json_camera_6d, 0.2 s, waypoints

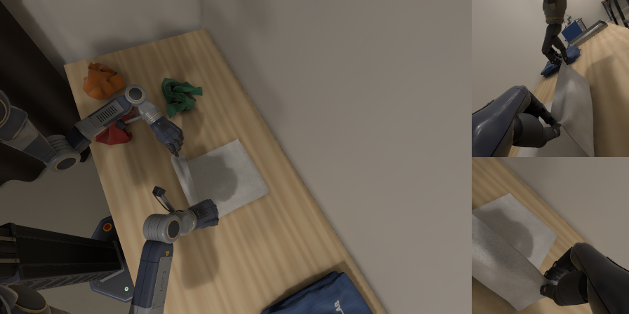R -108 192 788, -10 41 91, 84 -45 29, 0, tips 15 37 126, 22 51 126, 3 51 126, -12 47 121, -28 49 109. L -226 -15 876, 20 64 74, -70 -43 57, 0, tips 16 -39 126, 16 -54 126, 7 -45 63, -10 -43 56, -22 -42 51. Base. Camera 950, 10 -40 -91
{"right": {"position": [-0.108, 0.192, 0.788], "rotation": [-0.527, -0.795, 0.302, 0.844, -0.449, 0.292], "gripper": 0.000, "thumb": [0.015, 0.037, 0.126], "index": [0.022, 0.051, 0.126], "middle": [0.003, 0.051, 0.126], "ring": [-0.012, 0.047, 0.121], "little": [-0.028, 0.049, 0.109]}, "left": {"position": [-0.226, -0.015, 0.876], "rotation": [-0.685, 0.632, -0.363, -0.701, -0.434, 0.567], "gripper": 0.000, "thumb": [0.016, -0.039, 0.126], "index": [0.016, -0.054, 0.126], "middle": [0.007, -0.045, 0.063], "ring": [-0.010, -0.043, 0.056], "little": [-0.022, -0.042, 0.051]}, "base": [0.000, 0.000, 0.000]}

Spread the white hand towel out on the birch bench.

{"right": {"position": [-0.089, 0.189, 0.804], "rotation": [-0.520, -0.797, 0.307, 0.845, -0.427, 0.323], "gripper": 0.000, "thumb": [0.016, 0.054, 0.120], "index": [0.021, 0.043, 0.123], "middle": [0.004, 0.048, 0.124], "ring": [-0.012, 0.047, 0.121], "little": [-0.028, 0.049, 0.109]}, "left": {"position": [-0.213, -0.018, 0.890], "rotation": [-0.710, 0.610, -0.352, -0.668, -0.426, 0.609], "gripper": 0.000, "thumb": [0.016, -0.055, 0.120], "index": [0.019, -0.038, 0.121], "middle": [0.007, -0.045, 0.063], "ring": [-0.010, -0.043, 0.056], "little": [-0.022, -0.042, 0.051]}, "base": [0.000, 0.000, 0.000]}
